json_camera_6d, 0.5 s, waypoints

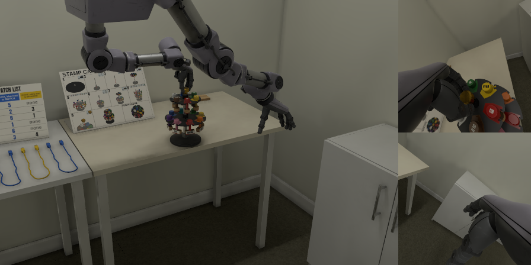R 277 -17 1564, -1 91 41, 87 -19 45, 96, tips 15 -12 123, 26 105 124, 5 106 125, -16 106 122, -40 102 103. L -59 -190 1801, -2 91 41, -47 35 -81, 25, tips 15 -26 124, 22 -66 125, 5 -66 125, -12 -43 55, -28 -40 51. Base. Camera 1608, 1 -91 -41
{"right": {"position": [0.277, -0.017, 1.564], "rotation": [-0.487, -0.359, 0.796, 0.873, -0.190, 0.448], "gripper": 0.096, "thumb": [0.015, -0.012, 0.123], "index": [0.026, 0.105, 0.124], "middle": [0.005, 0.106, 0.125], "ring": [-0.016, 0.106, 0.122], "little": [-0.040, 0.102, 0.103]}, "left": {"position": [-0.059, -0.190, 1.801], "rotation": [0.881, 0.212, -0.422, -0.472, 0.354, -0.807], "gripper": 0.025, "thumb": [0.015, -0.026, 0.124], "index": [0.022, -0.066, 0.125], "middle": [0.005, -0.066, 0.125], "ring": [-0.012, -0.043, 0.055], "little": [-0.028, -0.040, 0.051]}, "base": [0.000, 0.000, 0.000]}

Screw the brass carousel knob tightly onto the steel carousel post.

{"right": {"position": [0.277, -0.018, 1.564], "rotation": [-0.487, -0.359, 0.796, 0.873, -0.190, 0.448], "gripper": 0.096, "thumb": [0.015, -0.012, 0.123], "index": [0.026, 0.105, 0.124], "middle": [0.005, 0.106, 0.125], "ring": [-0.016, 0.106, 0.122], "little": [-0.040, 0.102, 0.103]}, "left": {"position": [-0.061, -0.190, 1.802], "rotation": [0.022, 0.407, -0.913, -1.000, -0.001, -0.024], "gripper": 0.011, "thumb": [0.016, -0.036, 0.122], "index": [0.021, -0.060, 0.124], "middle": [0.005, -0.060, 0.123], "ring": [-0.012, -0.043, 0.055], "little": [-0.028, -0.040, 0.051]}, "base": [0.000, 0.000, 0.000]}
